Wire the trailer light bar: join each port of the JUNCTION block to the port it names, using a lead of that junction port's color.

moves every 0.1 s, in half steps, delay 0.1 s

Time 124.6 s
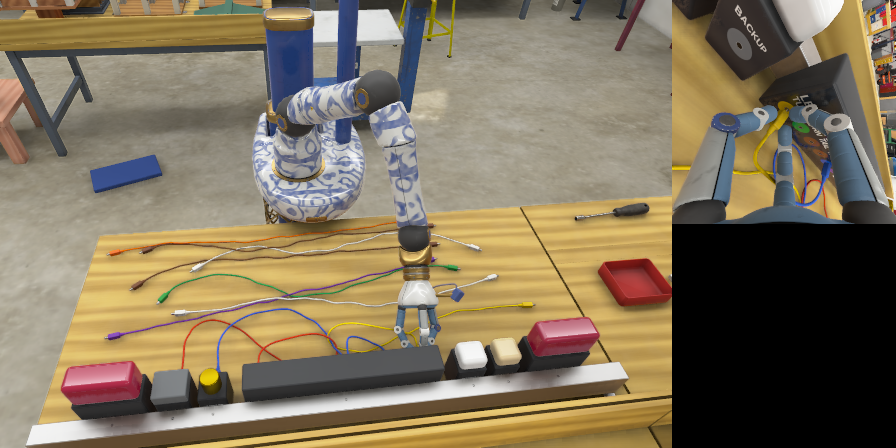C546 R551729379504559420416459466019t500481646i515508646m485510647e524624468

R492510526500486500500t500503500i497499500m503498500
R494506519t500505500i495497500m505498500
Rt500505500m505498500
Rt500505500i495497500m505497500
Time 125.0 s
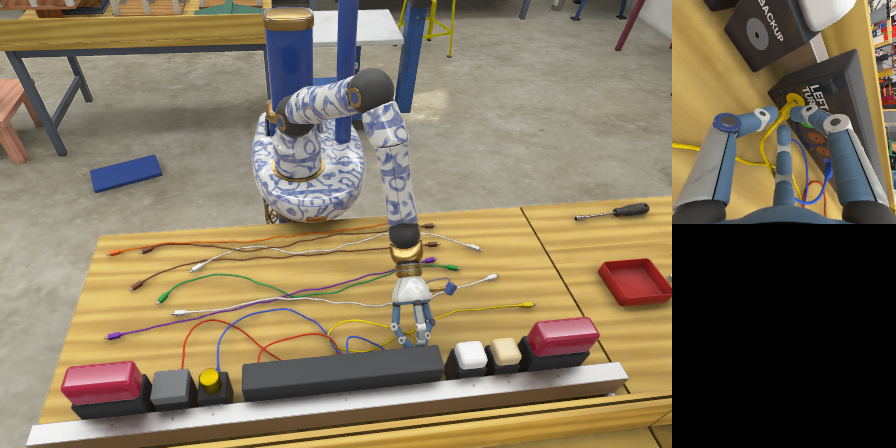C546 R550731383510559420418459460015t500484646i513508647m486508647e521622467

R499498498t500505500i495497500m505497500
Rt500505500i495497500m505497500
R499498498t500505500i495497500m505497500
R501496496t500500499i495497499m501499499
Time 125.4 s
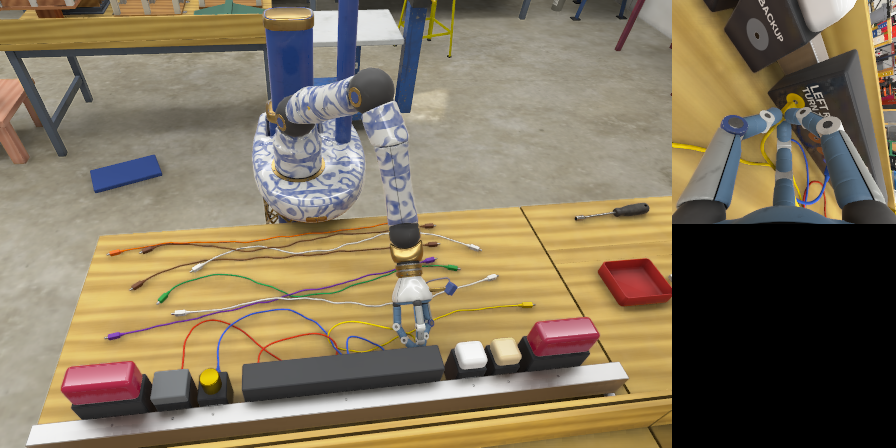C546 R550731383510559420418459460005t500489647i508505647m490506648e521622467

R499494492t500502499i498499499m503498498
R500494487t500508496i492495495m511494494
R498496484m511495495
R500498481
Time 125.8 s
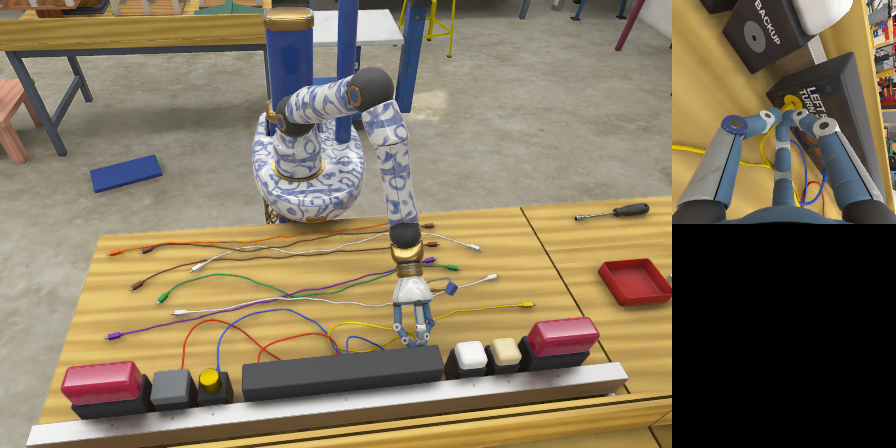C546 R550730382510560420418459459002t500489647i505503646m490504647e521622467

R499500479
hold
hold
hold
